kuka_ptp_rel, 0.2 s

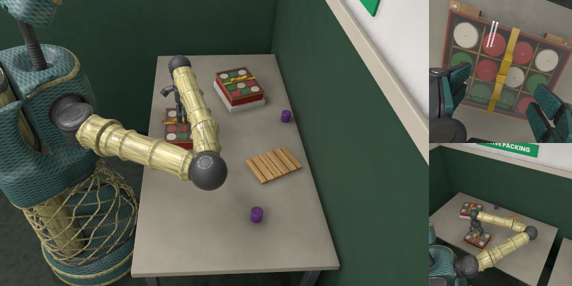R joints 98 69 97 139 -78 -97 105, 480 -257 114, 1 0 -100, 57 82 1, 90. Torso joints 514. Base. Camera -128 -1256 1098, 43 56 -71, 79 -61 1

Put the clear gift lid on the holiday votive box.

PTP_REL {A1 2.14, A2 -0.87, A3 3.12, A4 -1.47, A5 4.28, A6 -2.95, A7 0.32}
GRIP(91.9)
